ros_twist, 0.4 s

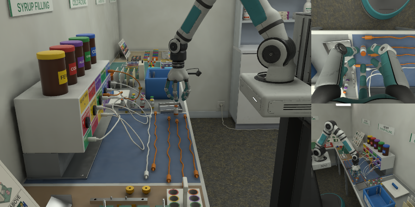R 417 -266 902, -1 0 -100, 81 59 0, 43, tips 0 -30 147, 28 -9 146, 17 24 146, -17 24 147, -27 -9 146. Base. Camera 496 1192 1375, 2 -94 -33, -100 -2 -2

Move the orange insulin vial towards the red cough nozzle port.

twist: {linear: {x: 0.019, y: 0.003, z: -0.073}, angular: {x: 0.01, y: 0.01, z: 0.00}}
gripper: {position: 0.043}
thumb: {thumb_x: 0.000, thumb_y: 0.000, thumb_z: 0.000}
index: {index_x: 0.000, index_y: 0.000, index_z: 0.000}
middle: {middle_x: 0.000, middle_y: 0.000, middle_z: 0.000}
ring: {ring_x: 0.000, ring_y: 0.000, ring_z: 0.000}
little: {little_x: 0.000, little_y: 0.000, little_z: 0.000}
cmd_vel: {linear: {x: 0.000, y: 0.000}, angular: {z: 0.000}}
